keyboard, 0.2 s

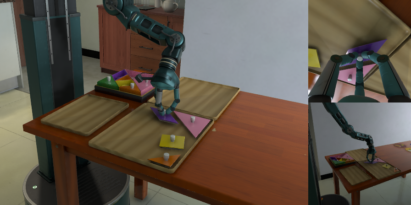R 53 490 1048, 0 100 0, 46 0 89, 10, tips 0 -12 153, 12 7 153, -11 7 152. Base. Camera 530, 1 40 92, 100 -4 0

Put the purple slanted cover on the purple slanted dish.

> r26 x10
